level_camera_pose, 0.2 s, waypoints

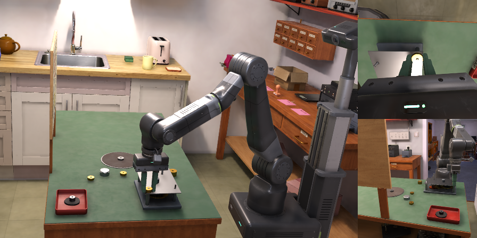R -31 719 1377, 0 100 0, -94 0 -33, 23. Base. Camera 798, 3 32 95, 99 -10 0
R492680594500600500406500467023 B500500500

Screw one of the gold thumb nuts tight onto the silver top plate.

R492680594500600500405500469010
